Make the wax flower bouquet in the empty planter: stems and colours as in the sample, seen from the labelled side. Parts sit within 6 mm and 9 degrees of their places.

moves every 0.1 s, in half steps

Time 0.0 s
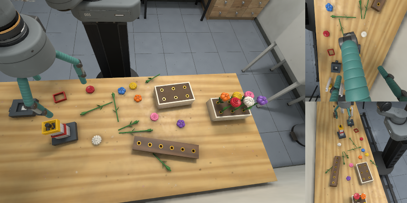C566 R441598300495600498585503448128e434509357

hold
B500504500
B500516500
B500531500
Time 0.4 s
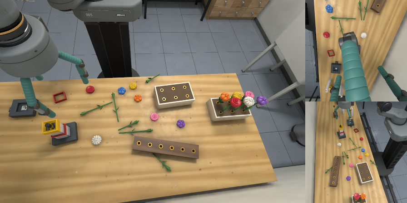C566 R444598300495600498585503448128e436509357

B500544501
B500553501
B500558501
B500557501
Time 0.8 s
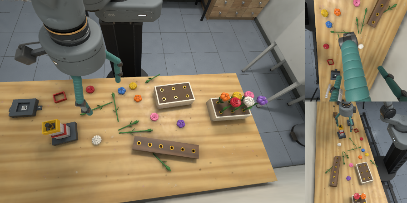C566 R469598302495600498585503448128e458509359

B500553501
B500543500
B500530500
B500515500
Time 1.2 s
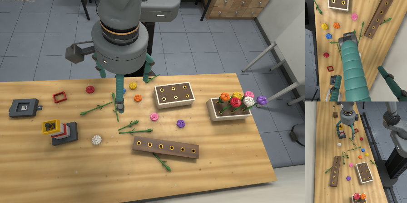C566 R487598304494600497585504448128e478509361

hold
hold
hold
hold
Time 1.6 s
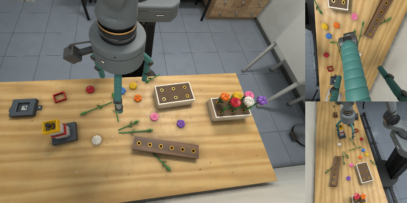C566 R485598304495600498585503448128e478509361

hold
hold
hold
hold
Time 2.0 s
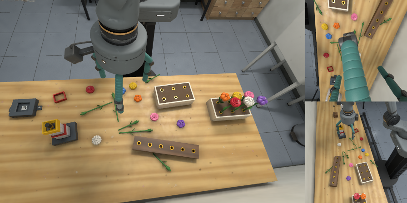C566 R486598304495600497585503448128e479509361

R500508500e500508500
R500522500e500522500
R500536500e500536500
R500548500e500542498
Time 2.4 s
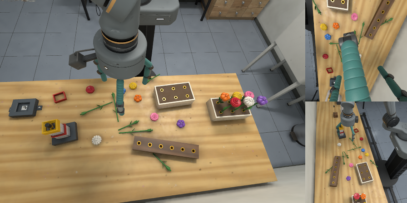C566 R486604304495600498585503448128e479513361

R500554500e500544498
R500546500e500542500
R500540500e500540500
R500538500e500540500
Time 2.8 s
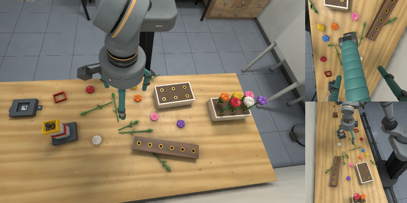C566 R486614304495600497585503448128e479523361

R500540500e500540500
R500540500e500542500
R500542500e500542500
R500540500e500542500
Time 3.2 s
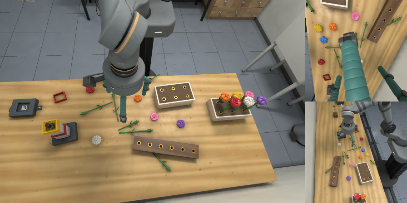C566 R486623304495600498585503448128e479532361

R500538500e500542502
R500532500e500542504
R500518500e500528504
hold
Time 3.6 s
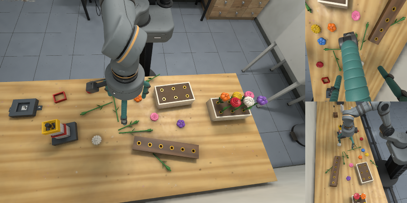C566 R486629304495600497585503448128e479540361

R500500500
hold
hold
hold
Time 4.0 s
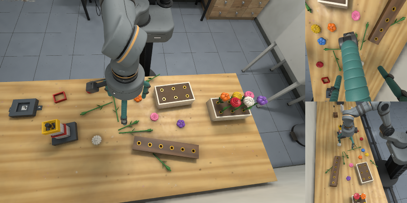C566 R486629304495600498585503448128e479540361

R510500500496488506460
R520500501493472514460
R524500501489458526460
R520502499487446535460
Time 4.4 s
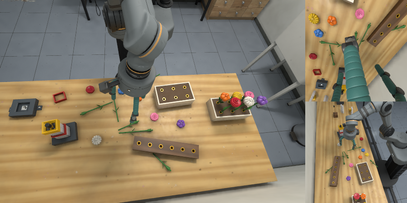C566 R489629304482598489594514469109e483539364

R518512499490442538460
R516528499492444542460
R518552499496448542460
R518572499500452542460
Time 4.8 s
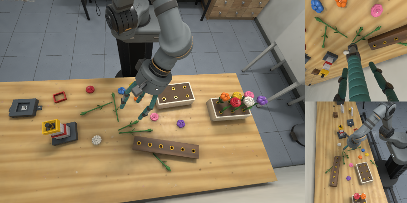C566 R493637304461588473590543508073e493539365

R514592499502460536460
R512602499501468528464
R506598502501480518500
R502586502500490510500
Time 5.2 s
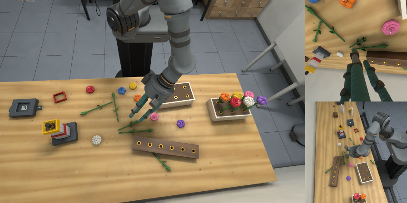C566 R495658303451579464577559525036e509549355

R498566502
R498548500
R500524500
hold
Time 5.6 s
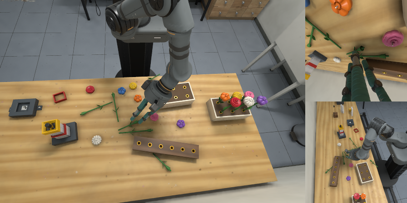C566 R495667303450579464576560526032e514556350

hold
hold
R500502500
hold
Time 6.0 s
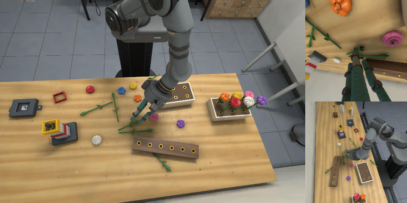C566 R495667303451579464576559526032e514556350

R498510498
R494526496
R494538496
R494536496
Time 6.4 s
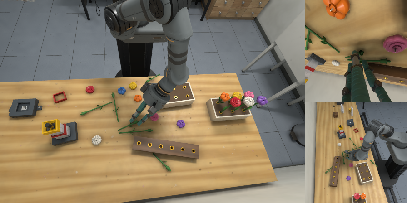C566 R494673303450579464576560526032e515560348

R496528496
R496520496
R498514498500500500481
hold
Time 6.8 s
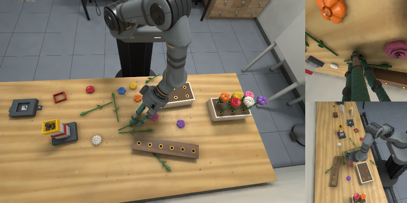C566 R493676303450579464576560526028e516564345

R500506498
hold
hold
hold
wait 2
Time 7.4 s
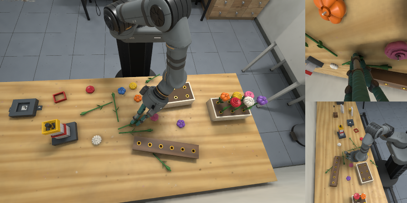C566 R494677302450579464576560526017e516564345

R500500500500500500506
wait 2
R500480500
R502456502
R510426510496504496500e476446539
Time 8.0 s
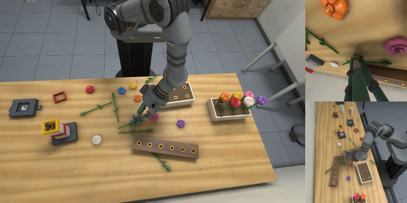C566 R494672302451579464576559526017e515560347

R523404519490510492500
R535404530481520487500
R548418540473528481500
R552436544467534477500
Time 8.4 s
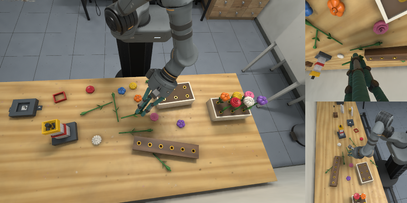C566 R501653308454579459584553508017e510547361

R550452544465536474500
R550464540467536471500
R550470540469534469500
R550476540469534467500
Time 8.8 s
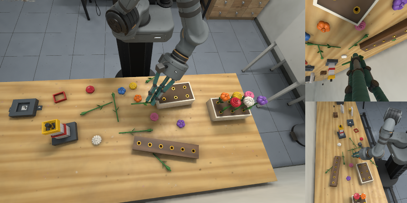C566 R512644317459577450591531473017e510542372

R548482540469532467500
R546488538471530467500
R546492536473530467500
R548496536472532465500
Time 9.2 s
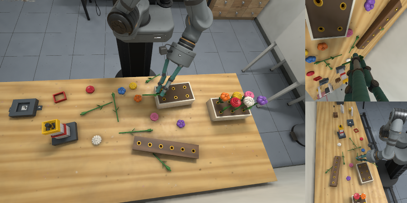C566 R522641326465573442586500449017e512541379

R548498536474530463500
R548502536474528463500
R546504536476528461500
R548504536476528461500
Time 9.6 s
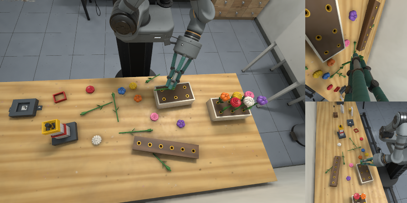C566 R533641334471570434568466435017e518543385

R550504536476530459500
R550504536478528457500
R550504536478526455500
R552502536478528453500e521524533
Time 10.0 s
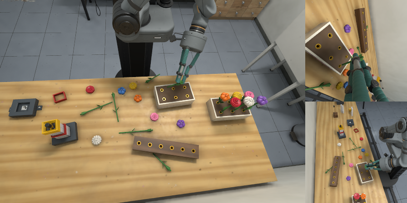C566 R544641342478565427538437432017e524547392

R552502536480528453500
R545504532482524457500
R541504528484518463500
R531502521489514470500
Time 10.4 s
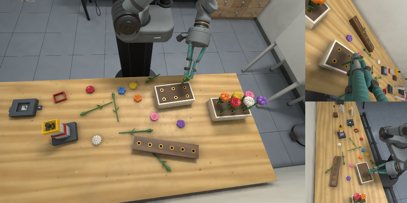C566 R554642349484560422503421439017e530552399

R523500515493510478500
R510500508495506488500
R504500502
hold
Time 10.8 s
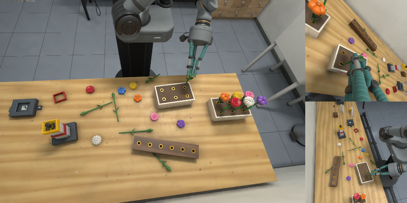C566 R557642351486559420491419442017e531554401

hold
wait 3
R498500500
hold
hold
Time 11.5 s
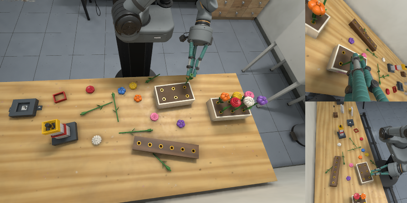C566 R557642351486559420491419442017e531553400

hold
R500508498494500498500
R500516498488500499500
R500518500490502500500
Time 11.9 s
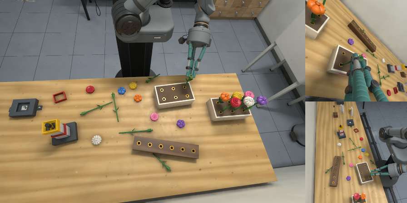C566 R557644351486554417491416447017e533556402

R500520500494502500500
R500526498
R500532500
R500534502
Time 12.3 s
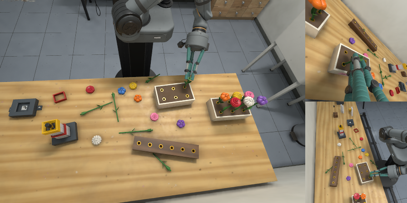C566 R557650351485552416490415448017e537561404

R500534500
R500526500
R500514500
hold
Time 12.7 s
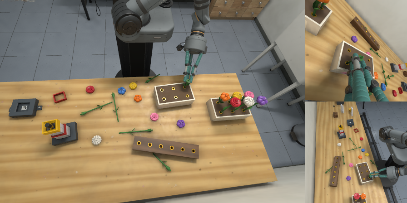C566 R557655351486553416490415448017e540565405

R500502500
hold
hold
R500500500500500500519
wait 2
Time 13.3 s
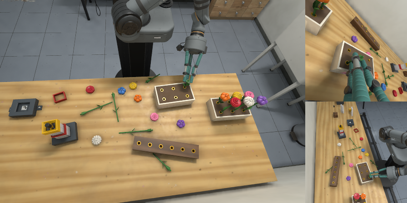C566 R557655351486553416490415448025e540565405

hold
hold
hold
hold
hold
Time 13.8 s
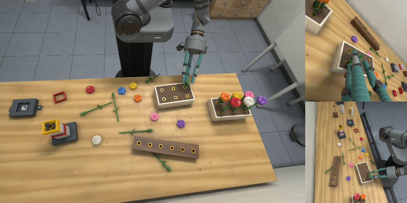C566 R557655350486553416490415448036e540565405

R495482516502502498500
R485466531506506492500
R463466526513516473500e450438492
R440476509520528459500e429426471
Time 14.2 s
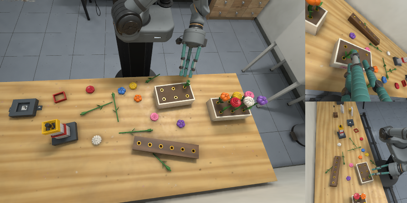C566 R551649355487560421475421444036e533557405

R430488495526536453500e412426456
R427494489528540453496
R427496489530544457500
R429496489530546461500
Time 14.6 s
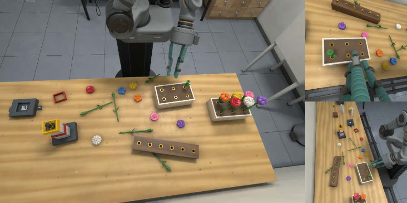C566 R536648353490579440434449444032e512543395

R431496487530548463500
R431494487528550465500
R431494489529550469500
R431494489531550473500
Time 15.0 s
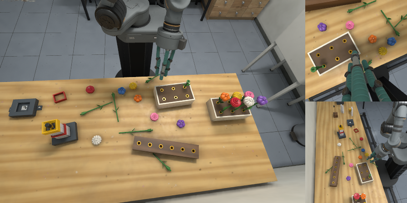C566 R521646351494592462408481467032e488536390

R431496487531552479500
R431496487529552483500
R429496487529552485500
R421498485527550487500
